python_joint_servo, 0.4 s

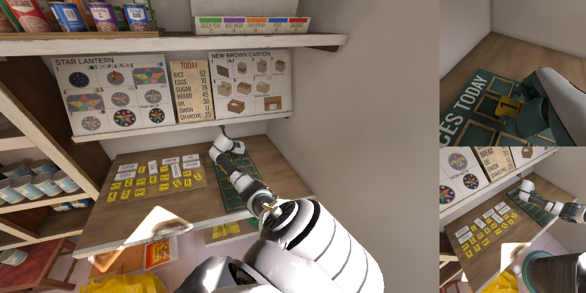R joints 25 30 63 -18 -82 121, 470 -621 46, 39 -26 -89, -53 -85 2, 17, tips 15 25 124, 15 69 125, 6 45 63, -10 42 56, -22 41 51. Torso joints 448. Base. Head -45 40. Camera 52 -66 660, 54 -54 -65, -71 -71 0
arm.servo_j([0.428, 0.523, 1.100, -0.318, -1.424, 2.118])
arm.gripper.move(0.017)
arm.move_thumb(0.015, 0.025, 0.124)
arm.move_index(0.015, 0.069, 0.125)
arm.move_middle(0.006, 0.045, 0.063)
arm.move_ring(-0.010, 0.042, 0.056)
arm.move_little(-0.022, 0.041, 0.051)
torso.move(0.448)
base.move(0.000, 0.000, 0.000)
head.move(-0.785, 0.699)

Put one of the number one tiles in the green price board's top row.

arm.servo_j([0.613, 0.494, 0.782, -0.399, -1.256, 2.124])
arm.gripper.move(0.002)
arm.move_thumb(0.016, 0.036, 0.122)
arm.move_index(0.016, 0.058, 0.123)
arm.move_little(-0.021, 0.041, 0.052)
